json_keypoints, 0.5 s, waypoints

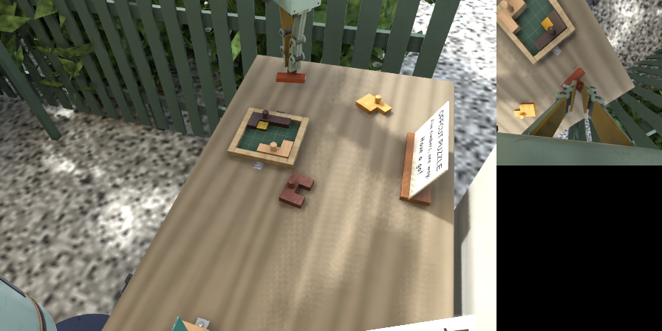R 863 -424 93, 1 -1 -100, 70 72 1, 15. Camera 32 -636 675, 59 27 -76, 33 -94 -7
{"arm": {"points": [861.3, -423.6, 212.8, 851.1, -436.6, 92.7, 875.1, -411.8, 93.0]}}

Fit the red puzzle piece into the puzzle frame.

{"arm": {"points": [784.0, -434.3, 223.1, 783.8, -444.6, 103.1, 784.5, -424.6, 103.0]}}
